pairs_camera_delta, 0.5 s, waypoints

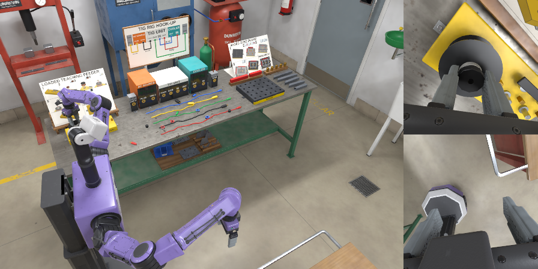R 97 389 1193, 0 76 65, 34 62 -71, 94. L -829 -81 1965, 0 76 65, 50 -57 66, 37. Base. Camera 2197, 0 -76 -65

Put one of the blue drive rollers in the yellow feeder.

R: position x=+0 y=+0 z=+0 | L: position x=+0 y=-7 z=-6 rotation rx=+0.0 ry=+0.4 rz=+0.4 grip=+11 | base forward=+0 left=+0 turn_left=+0.0
